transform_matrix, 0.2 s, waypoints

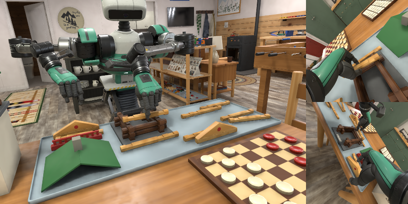R 424 -326 120, 0 0 -100, 82 57 0, 41, tips 15 8 124, 15 85 125, 6 44 74, -10 40 66, -21 39 59. L 626 -108 87, 2 0 -100, -100 2 -2, 6, tips 15 -31 124, 16 -60 126, 6 -45 64, -10 -42 56, -22 -41 51. Base. Camera 1216 -326 340, -88 36 -32, 40 91 -6
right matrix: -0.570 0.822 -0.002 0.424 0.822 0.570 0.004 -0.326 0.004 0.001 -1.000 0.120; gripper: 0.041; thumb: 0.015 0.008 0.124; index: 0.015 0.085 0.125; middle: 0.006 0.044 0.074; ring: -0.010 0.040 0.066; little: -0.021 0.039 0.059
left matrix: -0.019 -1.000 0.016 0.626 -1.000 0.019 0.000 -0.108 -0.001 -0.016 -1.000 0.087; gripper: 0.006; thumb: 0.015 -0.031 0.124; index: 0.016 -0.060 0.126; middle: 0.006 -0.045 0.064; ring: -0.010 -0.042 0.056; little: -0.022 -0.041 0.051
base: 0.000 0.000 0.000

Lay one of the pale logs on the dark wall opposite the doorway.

right matrix: -0.570 0.822 -0.001 0.424 0.822 0.570 0.004 -0.325 0.004 0.001 -1.000 0.120; ring: -0.010 0.040 0.065; little: -0.022 0.039 0.059
left matrix: -0.012 -1.000 0.023 0.626 -1.000 0.012 -0.001 -0.117 0.001 -0.023 -1.000 0.081; gripper: 0.000; thumb: 0.017 -0.040 0.122; index: 0.017 -0.052 0.123; ring: -0.010 -0.043 0.056; little: -0.022 -0.042 0.051
